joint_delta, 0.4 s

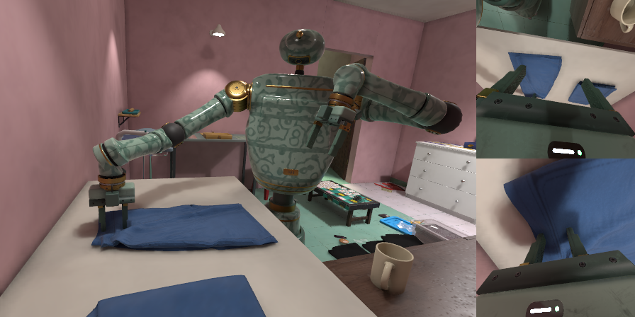R joints 42 47 -23 58 85 -108 -3, 490 -529 857, 0 0 -100, -49 87 0, 43. L joints 88 30 -69 123 123 -111 56, 380 42 1114, 11 -29 -95, 94 33 1, 110. Torso joints 369. Base. Camera 1103 -141 1227, -97 -7 -22, -9 99 7

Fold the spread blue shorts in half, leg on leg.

R489501500515503500511489 L501499500499500500500500 B500500500
